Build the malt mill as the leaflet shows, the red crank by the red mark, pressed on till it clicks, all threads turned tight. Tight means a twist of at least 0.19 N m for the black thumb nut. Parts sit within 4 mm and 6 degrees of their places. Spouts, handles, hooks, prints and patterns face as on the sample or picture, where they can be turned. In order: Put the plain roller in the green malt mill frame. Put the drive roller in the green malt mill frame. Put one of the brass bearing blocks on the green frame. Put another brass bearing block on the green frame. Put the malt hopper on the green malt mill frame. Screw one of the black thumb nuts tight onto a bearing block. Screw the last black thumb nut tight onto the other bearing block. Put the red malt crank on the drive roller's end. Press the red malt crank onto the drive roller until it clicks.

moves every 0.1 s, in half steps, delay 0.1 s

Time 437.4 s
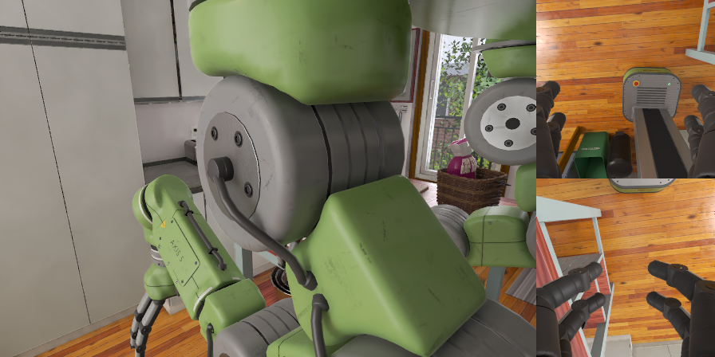C516 R515607425500600500416500446045t518469646i518530646m482530646r482470646e568563373 L451607373500600500584500554126t518574647i518426647m482426647r482574647e494564313

B531532476
B535535472
B538538469
B541541467
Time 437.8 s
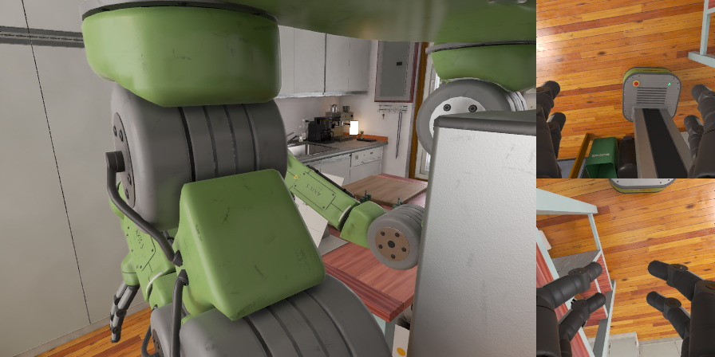C516 R505606431500600500412500452045t518469646i518530646m482530646r482470646e557563375 L438607384500600500588500548126t518574647i518426647m482426647r482574647e479564319

B544544466
B547547463
B549549462
B550550460
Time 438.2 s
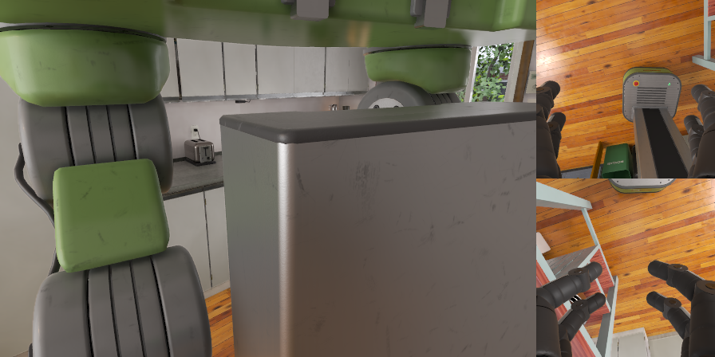C516 R489607443500600500407500463045t518469646i518530646m482530646r482470646e532563382 L417607404500600500593500537126t518574647i518426647m482426647r482574647e448564336

B552551459
B554553458
B554554458
B554553458
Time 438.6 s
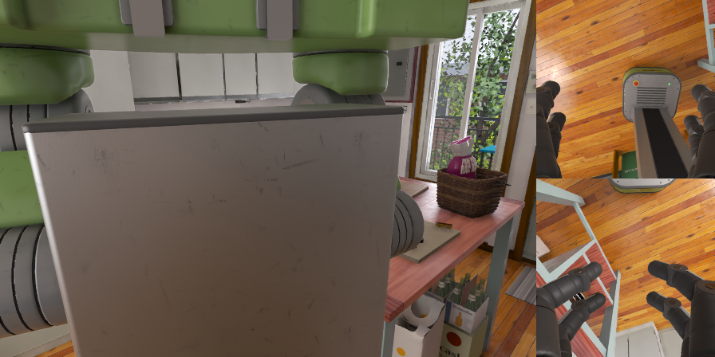C516 R474607457500600500403500474045t518469646i518530646m482530646r482470646e510563391 L398607427500600500597500526126t518574647i518426647m482426647r482574647e421564356

B554553458
B554553458
B553552458
B552551459
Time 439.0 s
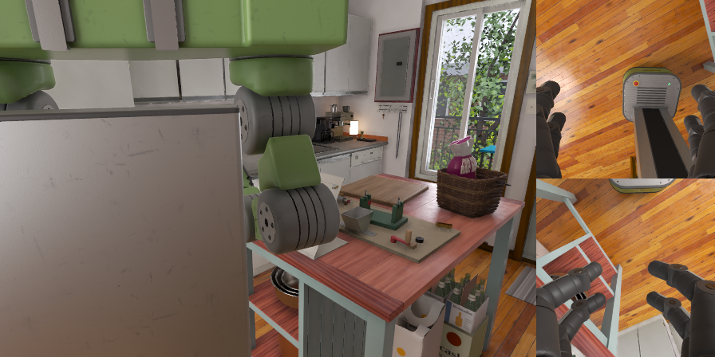C516 R461607473500600500401500486045t518469646i518530646m482530646r482470646e488563404 L382607453500600500599500514126t518574647i518426647m482426647r482574647e396564380

B550549461
B548548463
B546546464
B543543466
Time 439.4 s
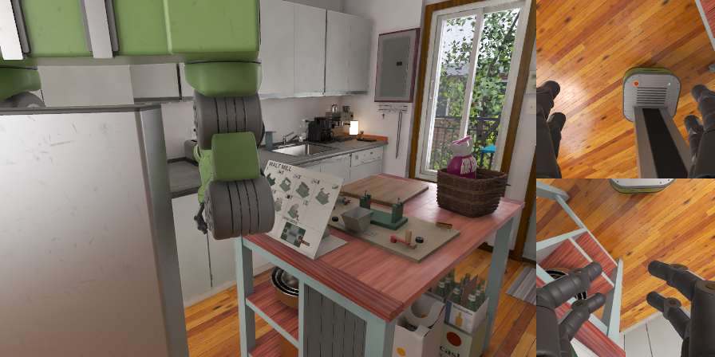C516 R451607489500600500400500497045t518469646i518530646m482530646r482470646e471563417 L370607478500600500600500502126t518574647i518426647m482426647r482574647e376564404

B540540468
B537537471
B533534474
B530530477
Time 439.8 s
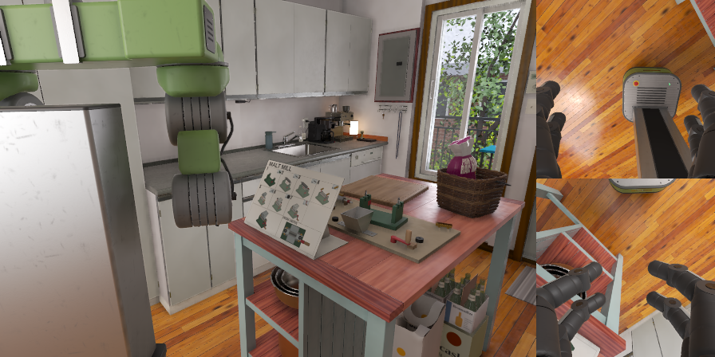C516 R446607501500600500400500505045t518469646i518530646m482530646r482470646e460563426 L364607496500600500600500495126t518574647i518426647m482426647r482574647e365564419

B526526479
B522523482
B517519486
B513514490
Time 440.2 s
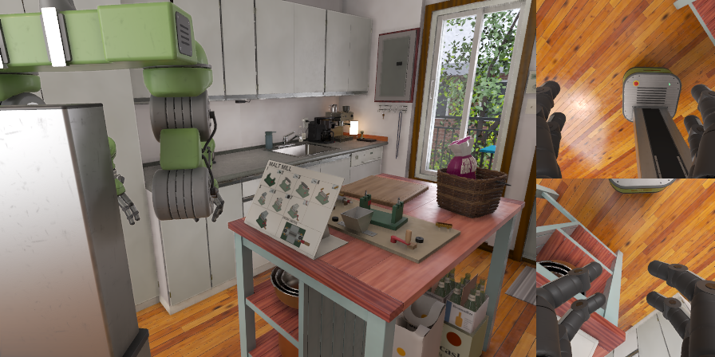C516 R442607510500600500401500511045t518469646i518530646m482530646r482470646e452563435 L360607510500600500599500489126t518574647i518426647m482426647r482574647e356564434

B509509493
B505505496
B502502498
B504504497
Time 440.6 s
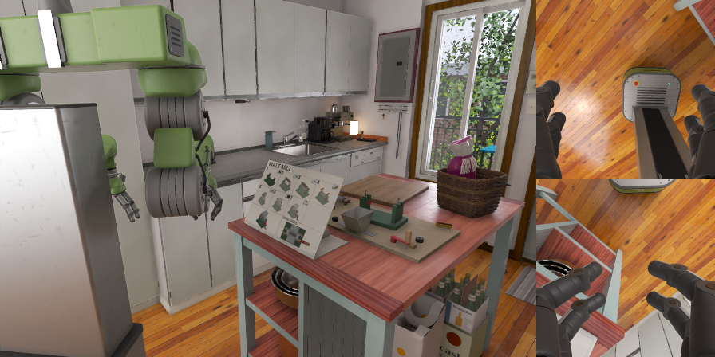C516 R441607513500600500401500513045t518469646i518530646m482530646r482470646e449563438 L359607514500600500599500487126t518574647i518426647m482426647r482574647e353564440

B508509493
B513514489
B518518485
B523523482
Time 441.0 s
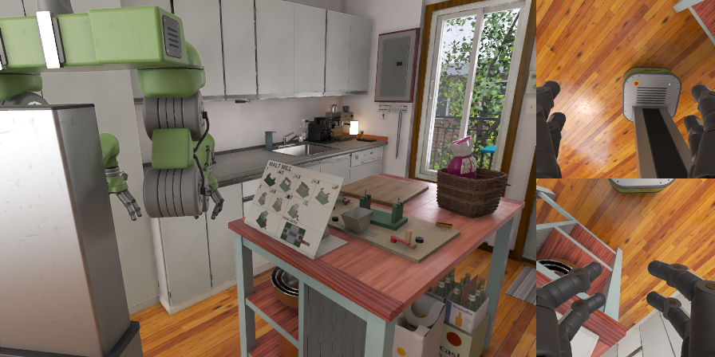C516 R440606516500600500401500516045t518469646i518530646m482530646r482470646e445563443 L359607520500600500599500484126t518574647i518426647m482426647r482574647e350564447

B527527478
B530530476
B533533473
B537537470
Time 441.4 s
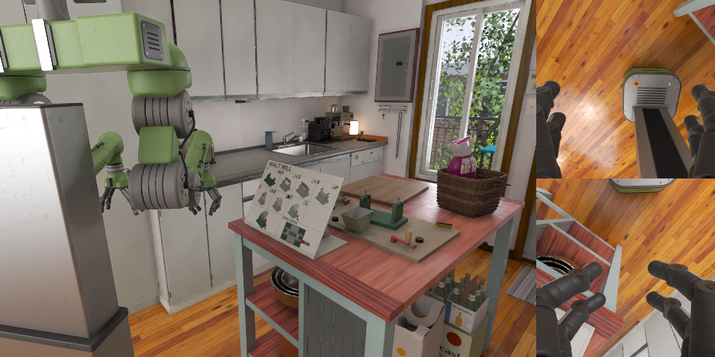C516 R437607527500600500402500522045t518469646i518530646m482530646r482470646e439563450 L356607535500600500598500478126t518574647i518426647m482426647r482574647e344564459

B541540467
B544542464
B546545462
B548548460
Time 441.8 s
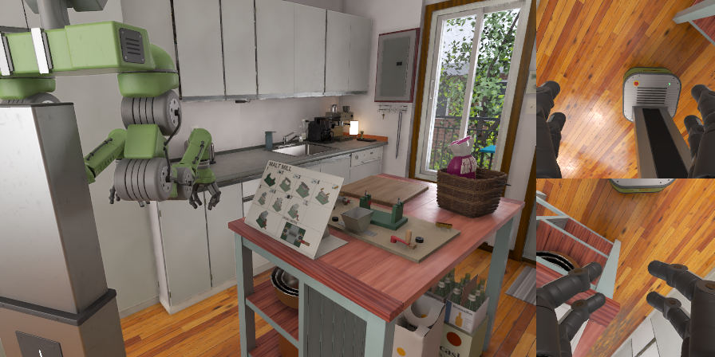C516 R435606541500600500405500531045t518469646i518530646m482530646r482470646e429563465 L354607558500600500595500469126t518574647i518426647m482426647r482574647e336564483

B550549460
B552550458
B554551457
B555553456
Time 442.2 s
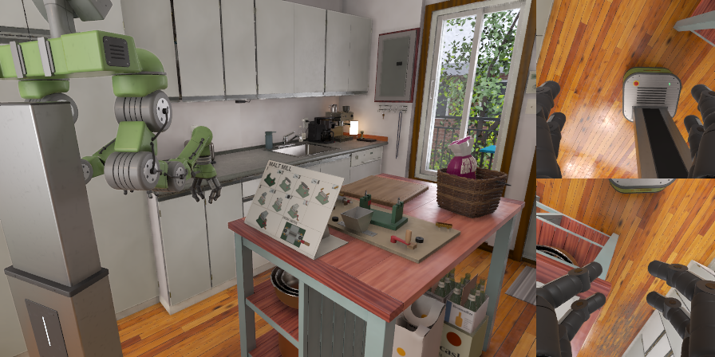C516 R433606563500600500410500544045t518469646i518530646m482530646r482470646e417563491 L356607591500600500590500456126t518574647i518426647m482426647r482574647e327564523

B554553457
B554553456
B554552456
B554552457
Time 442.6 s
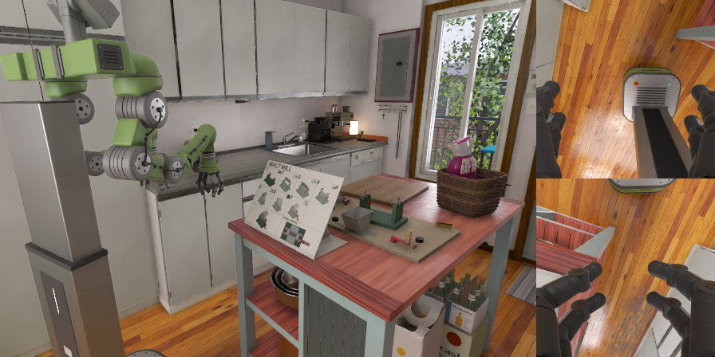C516 R435607584500600500417500555045t518469646i518530646m482530646r482470646e409563514 L362607621500600500583500445126t518574647i518426647m482426647r482574647e324564557

B552550458
B551549459
B549547460
B547546463
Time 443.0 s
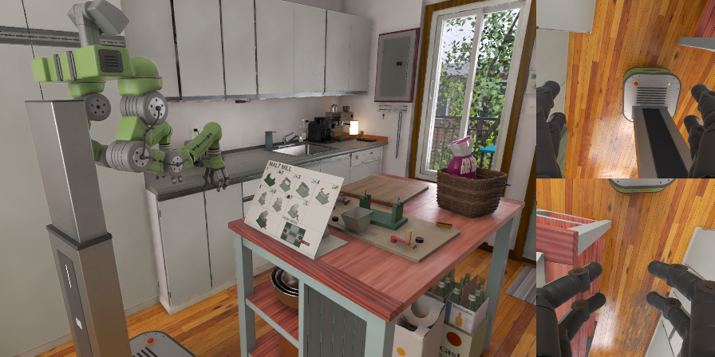C516 R439607603500600500424500565045t518469646i518530646m482530646r482470646e405563536 L371607648500600500576500435126t518574647i518426647m482426647r482574647e325564589

B543543465
B540540467
B537537469
B534533473
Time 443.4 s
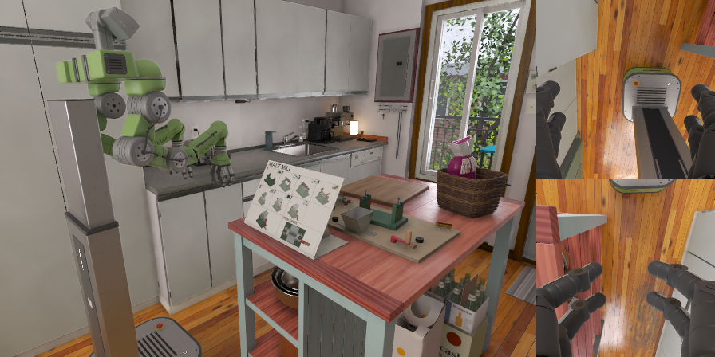C516 R443607618500600500431500572045t518469646i518530646m482530646r482470646e403563555 L380607670500600500569500428126t518574647i518426647m482426647r482574647e329564615

B530530476
B526526479
B522522482
B517517485
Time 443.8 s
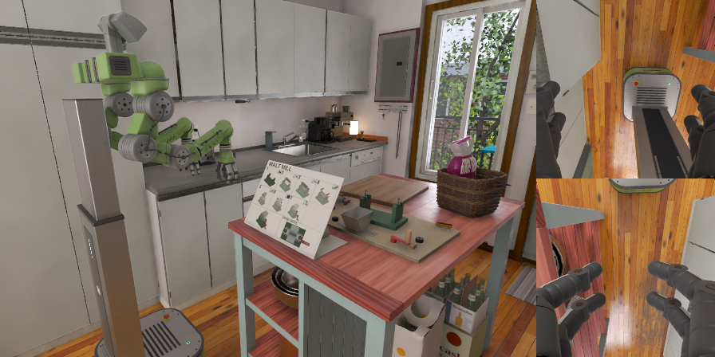C516 R447607627500600500435500576045t518469646i518530646m482530646r482470646e403563564 L387607682500600500565500424126t518574647i518426647m482426647r482574647e332564629

B513513489
B509509493
B504505497
L499498496 B502501499
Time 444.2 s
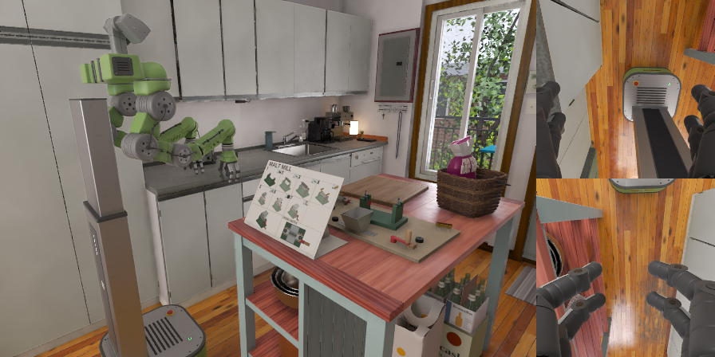C516 R449607631500600500437500578045t518469646i518530646m482530646r482470646e403563571 L391607688500600500563500422126t518574647i518426647m482426647r482574647e335564638

B505500500
B510499500
B515499500
B520499500
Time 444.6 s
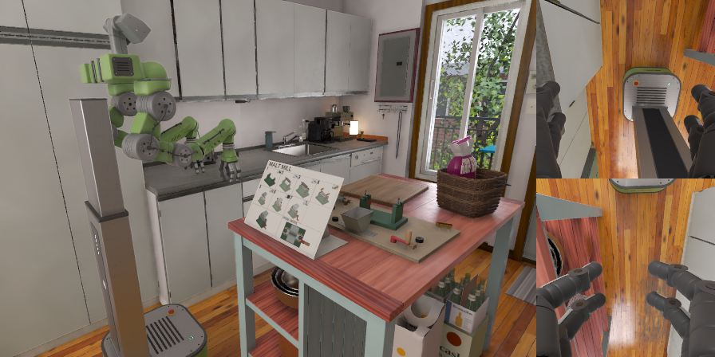C516 R451606632500600500437500578045t518469646i518530646m482530646r482470646e406563573 L393607689500600500563500422126t518574647i518426647m482426647r482574647e338564640

B526499500
B530499500
B534499500
B538499499
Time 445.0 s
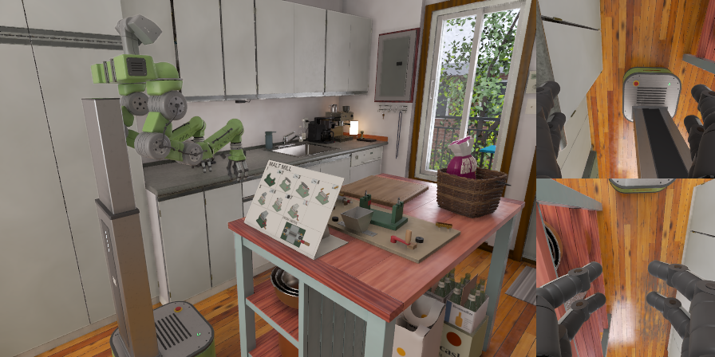C516 R462607640500600500437500578045t518469646i518530646m482530646r482470646e416563581 L403607697500600500563500422126t518574647i518426647m482426647r482574647e348564648

B542498499
B545498500
B549498500
B552498500
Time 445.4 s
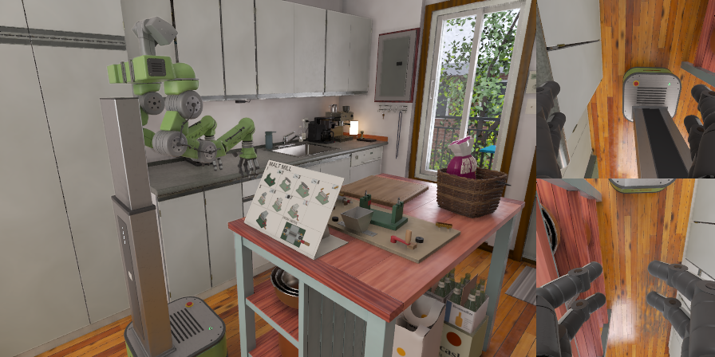C516 R477606651500600500437500578045t518469646i518530646m482530646r482470646e431563592 L418607708500600500563500422126t518574647i518426647m482426647r482574647e363564659

B555497500
B557497500
B559497500
B560497500
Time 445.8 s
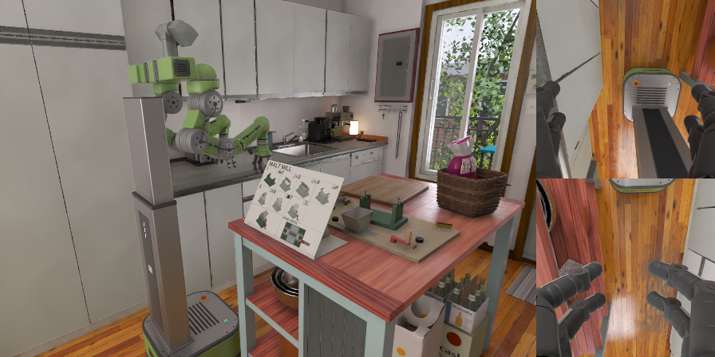C516 R494607663500600500437500578045t518469646i518530646m482530646r482470646e445563602 L435607720500600500563500422126t518574647i518426647m482426647r482574647e377564669

B562497500
B563498500
B563498500
B563497500
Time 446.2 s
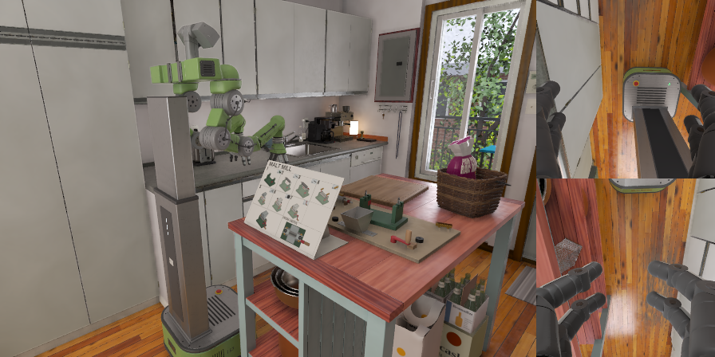C516 R515607678500600500437500578045t518469646i518530646m482530646r482470646e466563618 L456607736500600500563500422126t518574647i518426647m482426647r482574647e398564685

B563497499
B563497499
B562497500
B560497500
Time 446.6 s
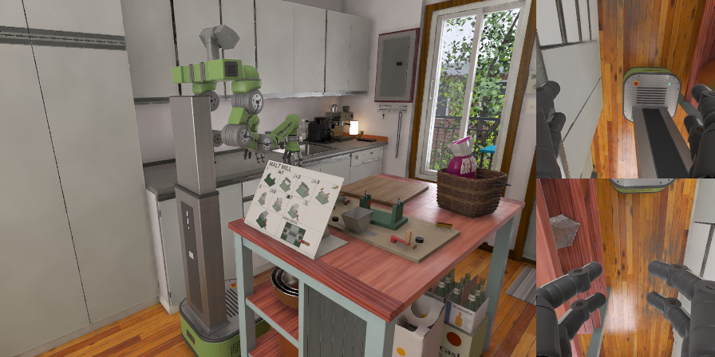C516 R539607696500600500437500578045t518469646i518530646m482530646r482470646e493563637 L481607753500600500563500422126t518574647i518426647m482426647r482574647e425564704

B558498500
B555498500
B553498500
B550497500
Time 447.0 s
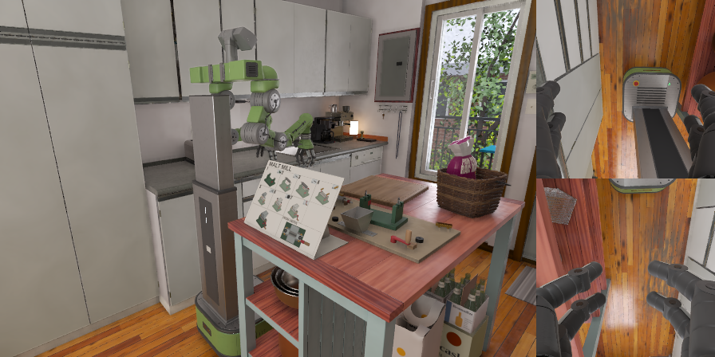C516 R558607710500600500437500578045t518469646i518530646m482530646r482470646e512563651 L500607768500600500563500422126t518574647i518426647m482426647r482574647e444564718

B547498500
B544498500
B540498500
B536498500
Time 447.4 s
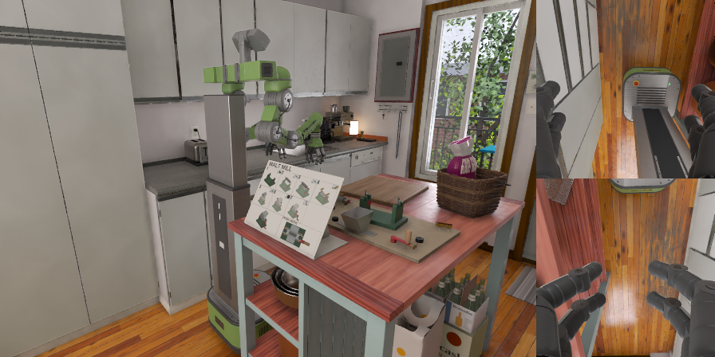C516 R572607720500600500437500578045t518469646i518530646m482530646r482470646e523563660 L513607777500600500563500422126t518574647i518426647m482426647r482574647e455564727

B531499500
B527499499
B522499500
B517499500
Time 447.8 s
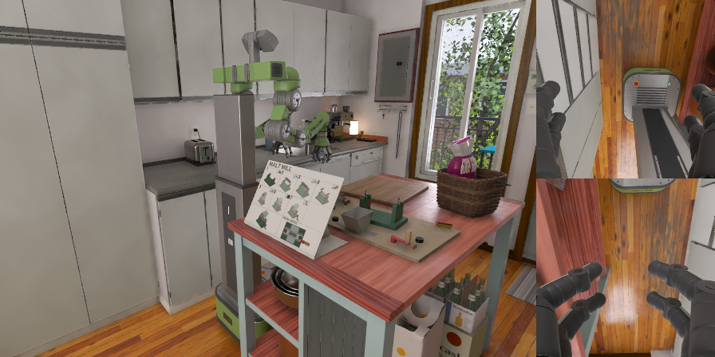C516 R583607728500600500437500578045t518469646i518530646m482530646r482470646e536563669 L525607786500600500562500422126t518574647i518426647m482426647r482574647e468564736

B512500500
B508500500
hold
hold
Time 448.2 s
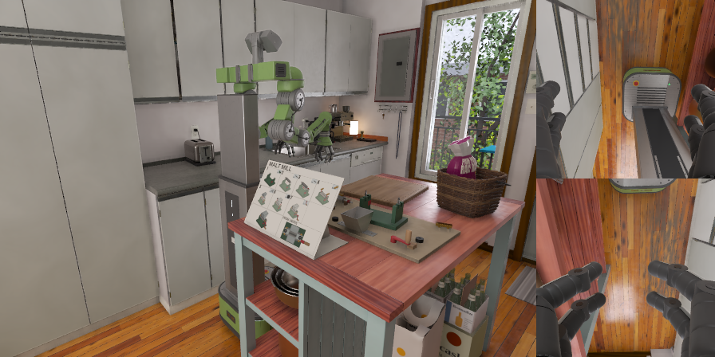C516 R586607730500600500437500578045t518469646i518530646m482530646r482470646e539563671 L527607788500600500563500422126t518574647i518426647m482426647r482574647e471564738

hold
hold
hold
hold
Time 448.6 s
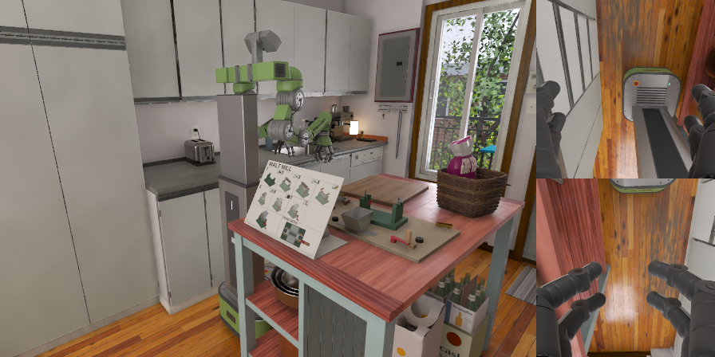C516 R585607730500600500437500578045t518469646i518530646m482530646r482470646e539563671 L527607787500600500563500422126t518574647i518426647m482426647r482574647e471564738

hold
hold
hold
hold
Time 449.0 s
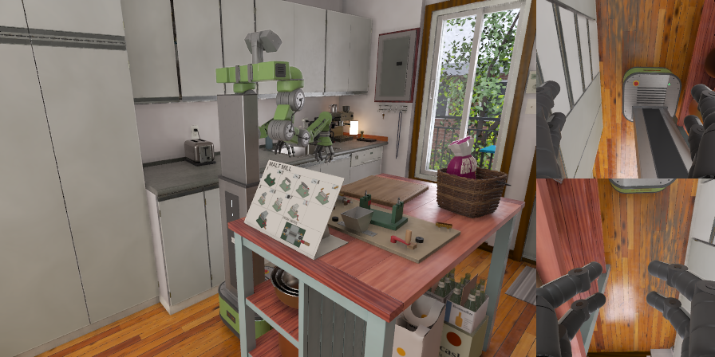C516 R586607730500600500437500578045t518469646i518530646m482530646r482470646e539563671 L527607788500600500563500422126t518574647i518426647m482426647r482574647e471564738

hold
hold
hold
hold
hold
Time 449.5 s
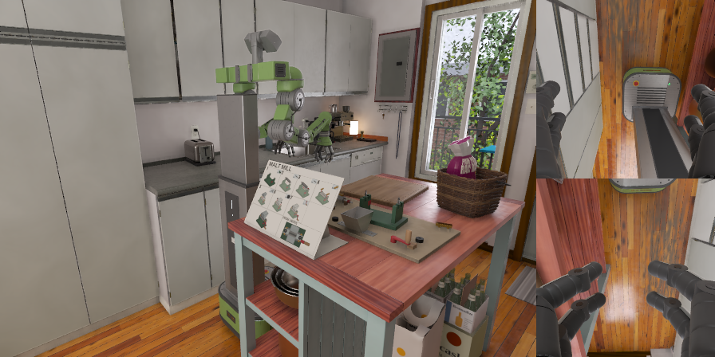C516 R585607730500600500437500578045t518469646i518530646m482530646r482470646e539563671 L527607788500600500563500422126t518574647i518426647m482426647r482574647e471564738

hold
B499504501
B496515502
B492529504
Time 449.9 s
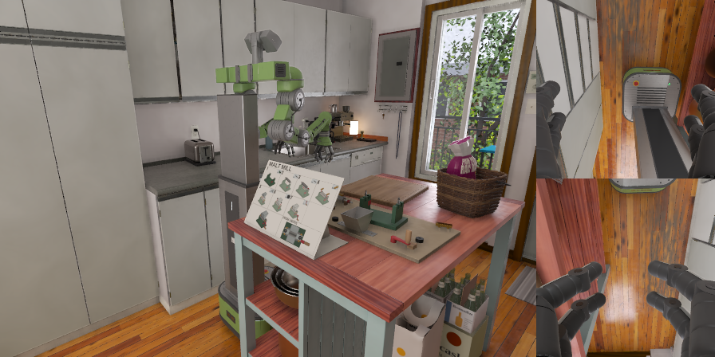C516 R585607731499600500437499578045t518469646i518530646m482530646r482470646e537563673 L526607788499600500563501422126t518574647i518426647m482426647r482574647e469564740

B490537504
B490535505
B493524503
hold
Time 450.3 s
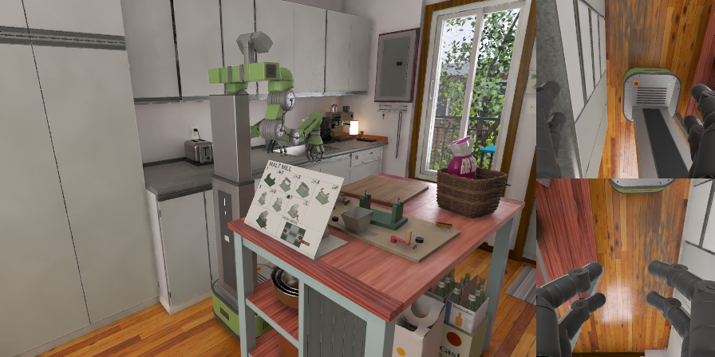C516 R571606742500600500436501577045t518469646i518530646m482530646r482470646e528563680 L512607798500600500564500423126t518574647i518426647m482426647r482574647e459564746

hold
hold
hold
hold
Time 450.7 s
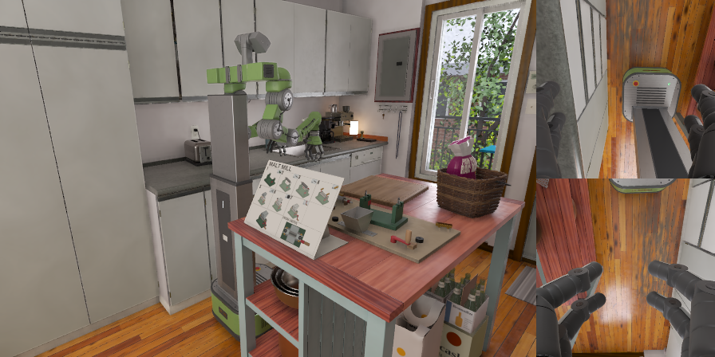C516 R573607740499600500437499577045t518469646i518530646m482530646r482470646e526563681 L514607796499600500563501423126t518574647i518426647m482426647r482574647e458564748

hold
hold
hold
hold
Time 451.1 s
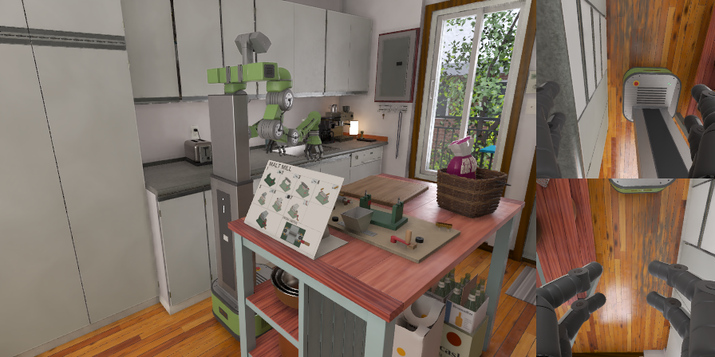C516 R570606742500600500436500577045t518469646i518530646m482530646r482470646e526563682 L511607798500600500564500423126t518574647i518426647m482426647r482574647e457564748

hold
R506494493
R501486496
R497474497e503494505
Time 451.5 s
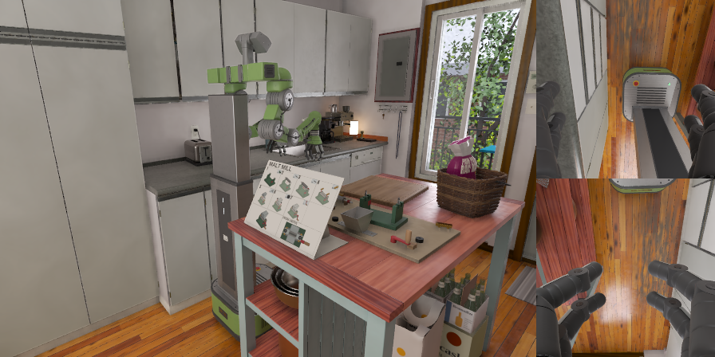C516 R572605741500600500436500577045t518469646i518530646m482530646r482470646e526562682 L513607798500600500564500423126t518574647i518426647m482426647r482574647e457564748

R500466494e505494505
R517470482499500498500e508494502
R536482466499502498500e511500499
R560498445499502498500
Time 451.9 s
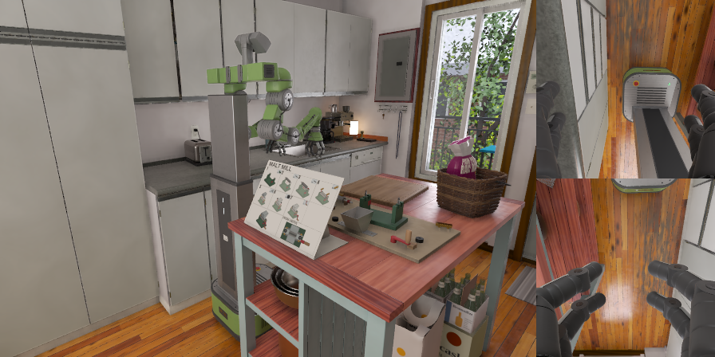C516 R575600737501600499437501577045t518469646i518530646m482530646r482470646e528561682 L512607798500600500564500423126t518574647i518426647m482426647r482574647e457564748

R576510429497502495500
R583518420498502493500
R585522419498502493500
R585522419498504493500
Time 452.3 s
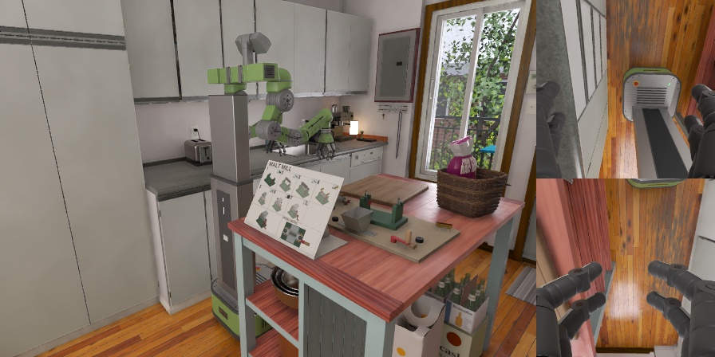C516 R593603722504600498438504578045t518469646i518530646m482530646r482470646e531564679 L512607798500600500564500423126t518574647i518426647m482426647r482574647e457565748

R585520419496504493500
R585520419496502493500
R587522419496502493500
R588522417496504493500
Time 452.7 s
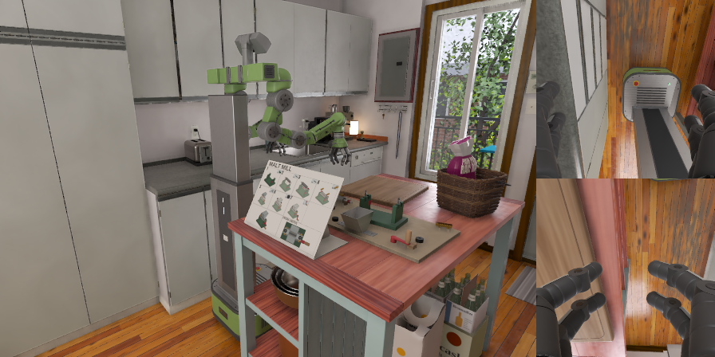C516 R609607707507600496440507579045t518469646i518530646m482530646r482470646e536566677 L512607798500600500564500423126t518574647i518426647m482426647r482574647e457565748

R588520417498504493500e542498488
R585520419498502493500e547496487
R583520418498502493500
R575520416500504494500
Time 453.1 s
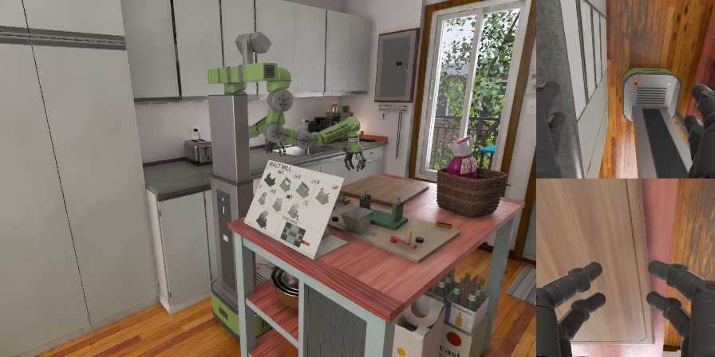C516 R627612690510599494442511580045t518469646i518530646m482530646r482470646e546566675 L512607798500600500564500423126t518574647i518426647m482426647r482574647e457564748

R562514413503504497500
R530510407509506504500
R501506399517508513500
R478502393522512518500
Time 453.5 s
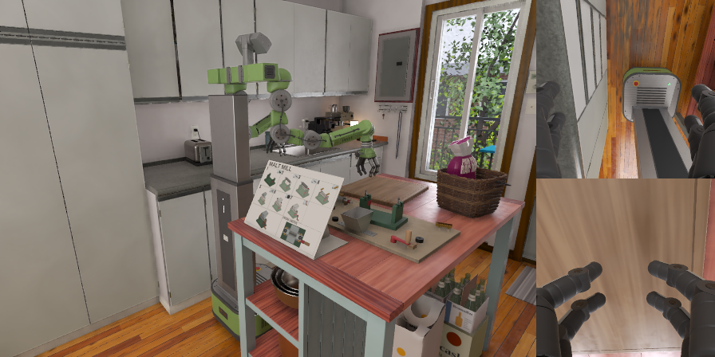C516 R637615671508600499445505583045t518469646i518530646m482530646r482470646e555565670 L513607798500600500564500423126t518574647i518426647m482426647r482574647e457565748

R467498388524516519500
R467496386520524518500
R475494396513530514500
R486494434504522507500
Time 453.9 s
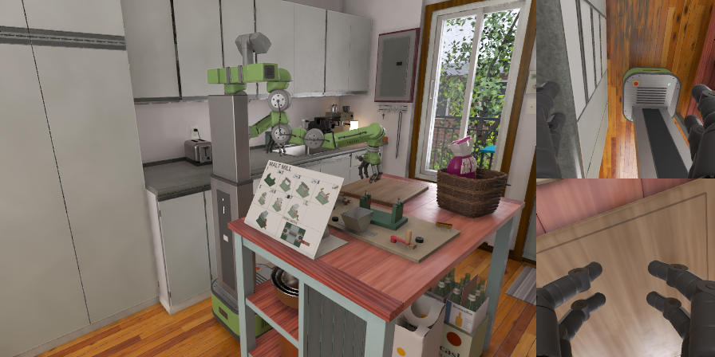C516 R632615648496599515458485589045t518469646i518530646m482530646r482470646e559562658 L512607797500600500564500423126t518574647i518426647m482426647r482574647e457565748

hold
hold
hold
hold
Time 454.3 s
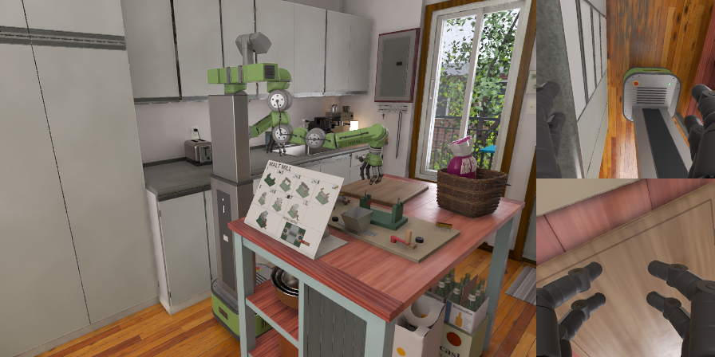C516 R631615642495599516464483592045t518469646i518530646m482530646r482470646e560560654 L513607798500600500564500423126t518574647i518426647m482426647r482574647e457565748

hold
R496500499
R496498501
hold
